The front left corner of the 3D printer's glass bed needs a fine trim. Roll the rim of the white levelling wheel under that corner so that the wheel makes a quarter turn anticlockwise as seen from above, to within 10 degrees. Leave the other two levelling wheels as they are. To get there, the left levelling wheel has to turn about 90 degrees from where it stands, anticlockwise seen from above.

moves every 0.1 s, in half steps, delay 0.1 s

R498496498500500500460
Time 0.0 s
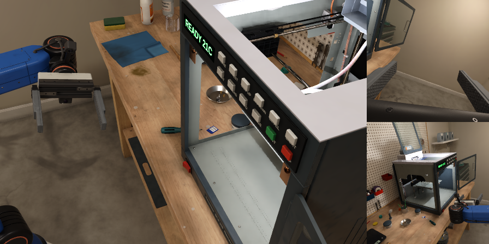C542 R437646404531507405409474468128

R510500494502492498460
R530504489504480498460
R555510484506466496500
R573514482508456496460
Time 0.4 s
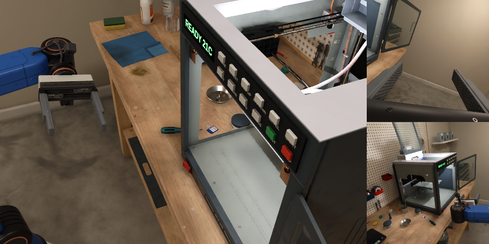C542 R441647403539508408412475460090

R583516481510448496472
R585514483510444496500
R578512486508446496500
R572512490508450496500
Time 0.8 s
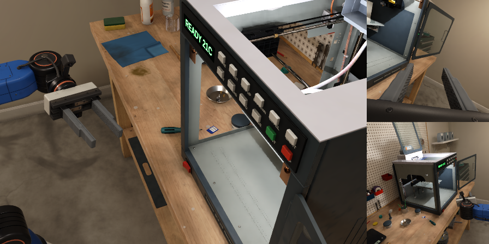C542 R458651399568512427430480431060

R568512492506452496500
R562508492506454494500
R558508494504458494500
R556508496504460496500
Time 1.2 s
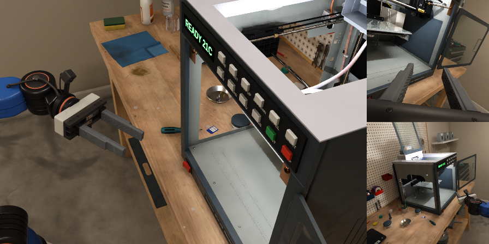C542 R473654398587513452454486412060

R558510496504460496500
R558508496506458496500
R562508498506456494500
R568506498506454494500
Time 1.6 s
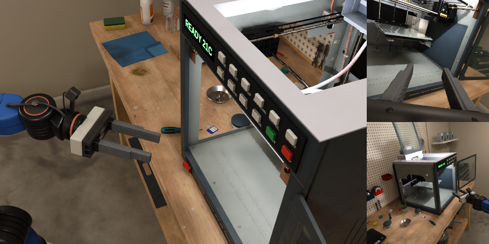C542 R485656397597512479480490403060

R572510500506452496500
R574510502506448496500
R574508504506448494500
R576506508508448492500
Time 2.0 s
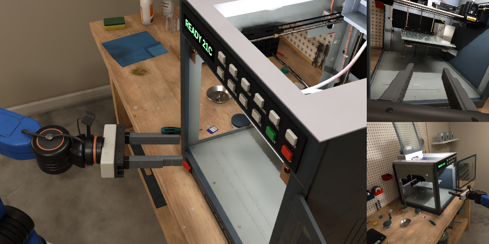C542 R500659398599509513514495401060

R576506514508450492500
R574506516508454490500
R571504522508458492500
R571502526506466494500
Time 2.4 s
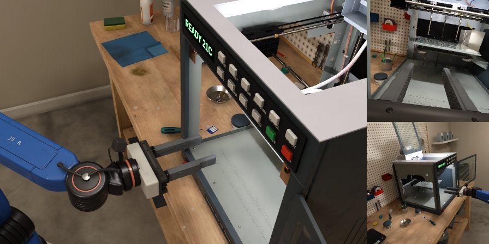C542 R515661401589503545545499411060

R569500530504474496500
R559498532504484496500
R547496527502490498500
R533496523
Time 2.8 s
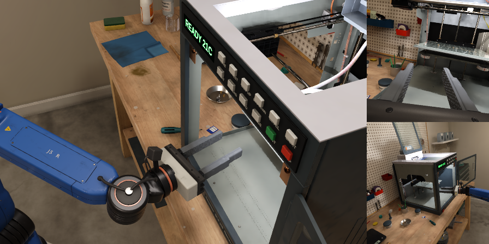C542 R529662408581500559559500419060

R520496513
R508496506
hold
hold
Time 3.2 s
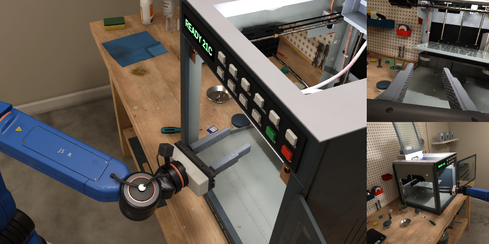C542 R533662410580500560560500420060

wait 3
R494492498
hold
R494492498
hold
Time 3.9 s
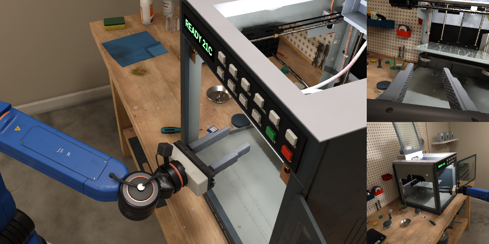C542 R533661410580500560560500420060

hold
R514498510
R529500521
R545502529
R551500534
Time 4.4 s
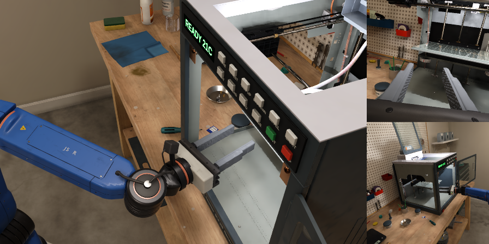C542 R537662413580500560560500420060

R555500538
R555496538
R547496533
R539494527
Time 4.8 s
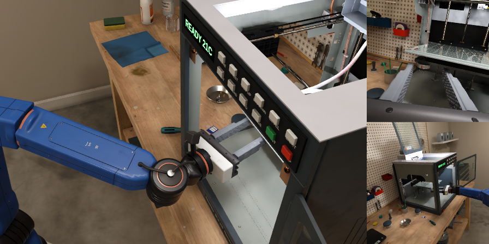C542 R549663421580500560560500420060

R527494517
R520494507
R512496496
R508496490
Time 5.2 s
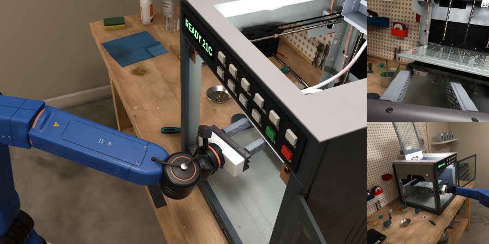C542 R555663424580500560560500420060

R504496490
R500494492
hold
hold
R496494490
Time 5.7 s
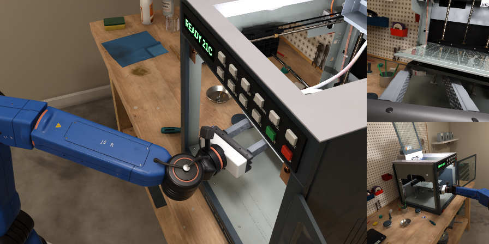C542 R555663424580500560560500420062

R492494488
R489494484
R485494482
R485494482
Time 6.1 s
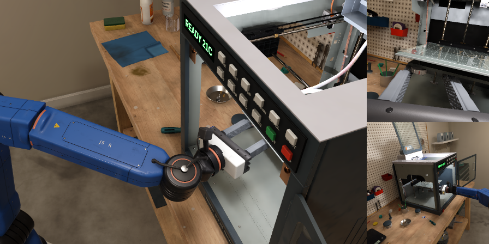C542 R554663423580500560560499420062

R487494484
R489494484
R490494486
hold
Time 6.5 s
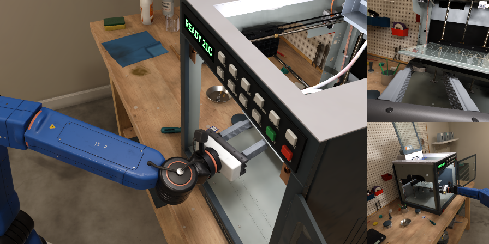C542 R552663421580500560560499420062

hold
hold
hold
R494494500502502500518
R488494506
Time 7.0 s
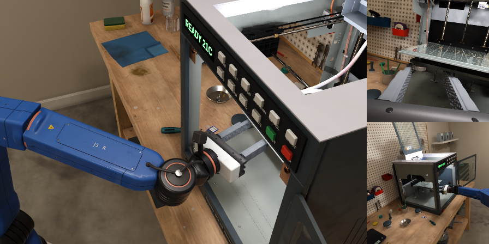C542 R551663421580500561561499420062

R480494501
R470494491
R457496475
R443498460
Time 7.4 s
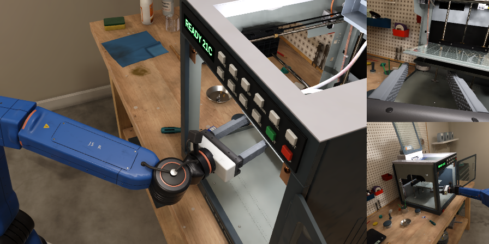C542 R548663420580500560560500420080

R428494448
R416496439
R408496437
R408496435
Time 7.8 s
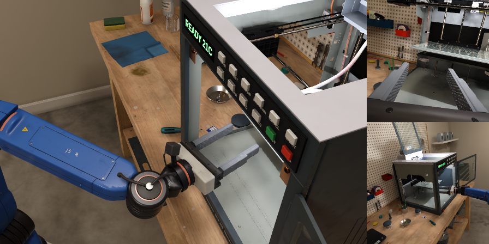C542 R534663410580500560560500420080

R408496435
R412496437
R428496448
R447498462
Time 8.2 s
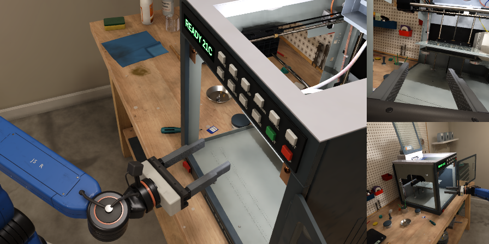C542 R516663397580499560560500420080

R471498479
hold
hold
hold
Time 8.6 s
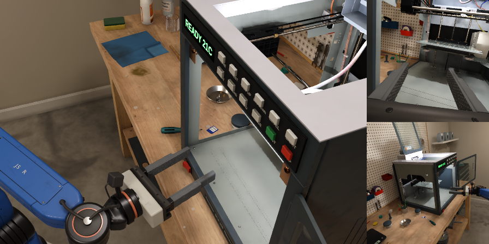C542 R509663392580500560560500420080

hold
hold
hold
hold
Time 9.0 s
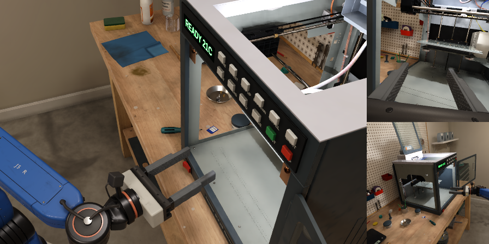C542 R510663392580500560560500420080

hold
hold
hold
hold
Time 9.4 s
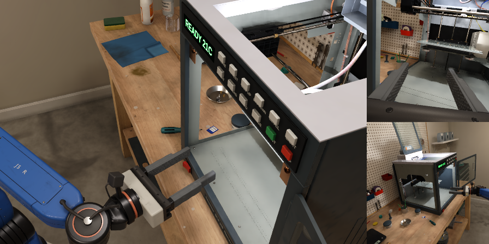C542 R510663392580500560560500420080

done
